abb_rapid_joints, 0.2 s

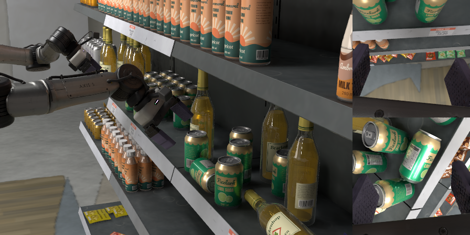R joints 89 83 -89 104 55 -57 -87, 553 -552 168, 70 -24 -68, -67 -56 -49, 91. L joints 68 47 -60 135 45 -94 -120, 488 169 183, 70 -10 -71, -21 -98 -7, 94. Torso joints 502. Base. Camera 145 -1703 546, 32 91 -27, 94 -33 0
T_ROB_R: MoveAbsJ [88.9,82.6,-88.6,104.5,54.6,-56.5,-87.0], vmax, fine, tool0;
T_ROB_R: g_MoveTo 91.0;
T_ROB_L: MoveAbsJ [68.0,46.5,-59.9,134.5,45.4,-94.5,-119.6], vmax, fine, tool0;
T_ROB_L: g_MoveTo 94.0;
Set_torso [501.8];
Set_base [0.0,0.0,0.0];

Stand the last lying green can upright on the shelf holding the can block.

T_ROB_R: MoveAbsJ [87.7,79.9,-88.3,98.6,62.0,-56.4,-84.9], vmax, fine, tool0;
T_ROB_R: g_MoveTo 88.0;
Set_base [0.0,0.1,0.0];
